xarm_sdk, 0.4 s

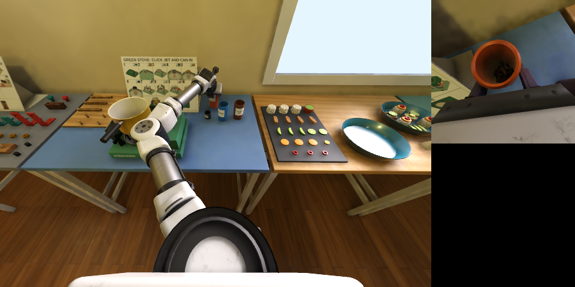R 1016 13 101, 66 -12 -74, -16 -99 1, 58. Base. Head 0 50. Camera 248 0 564, 64 0 -77, 0 -100 0
arm.set_servo_cartesian([1015.7, 12.9, 100.9, 179.3, -42.0, -8.9])
arm.set_gripper_position(447)
base.move(0.0, 0.0, 0.0)
head.move(0.1, 50.0)

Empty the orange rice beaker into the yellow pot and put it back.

arm.set_servo_cartesian([954.2, 61.6, 172.7, 174.7, -38.6, 5.0])
arm.set_gripper_position(395)
base.move(0.1, 0.2, 0.0)
